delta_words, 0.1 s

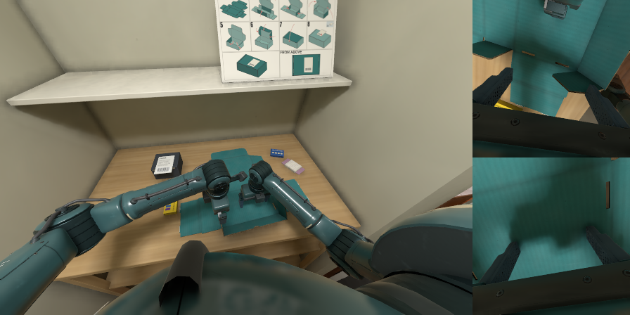R 74 592 363, -3 100 9, 96 0 27, 100. L -62 503 297, -6 98 18, 28 19 -94, 110. Base. Head -14 43. Camera 608, 0 68 73, 100 0 0

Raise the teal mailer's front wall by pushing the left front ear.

R right 1 down 13 near 3 tipnear 1 open 1 L left 10 down 9 away 32 tipaway 1 B500500500
